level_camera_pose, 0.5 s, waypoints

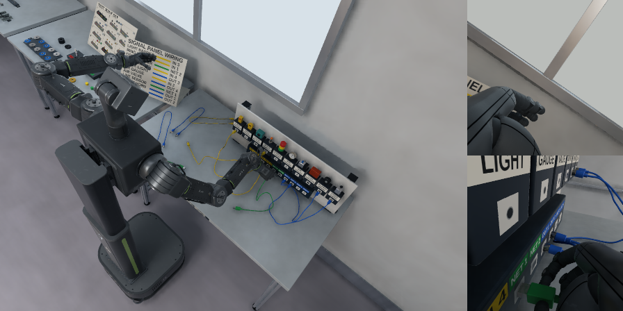R 376 1337 908, 39 83 41, 74 -2 -67, 4, tips 13 27 90, 19 50 94, 6 38 53, -9 37 47, -19 35 43. L -296 1004 1317, 96 26 -12, -12 0 -99, 81, tips 13 10 103, 18 -89 104, 3 -90 105, -11 -90 102, -24 -88 86. Base. Camera 1390, 10 79 60, 99 -13 0
R594834477539583541574498433004t500500500i500500500m500500500r500500500l500500500 L426751579596526488488500401081t500500500i500500500m500500500r500500500l500500500 B500500500

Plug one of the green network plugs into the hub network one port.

R594834479545580540569498427000t504521487i502477482m500500501r500499500l501500500
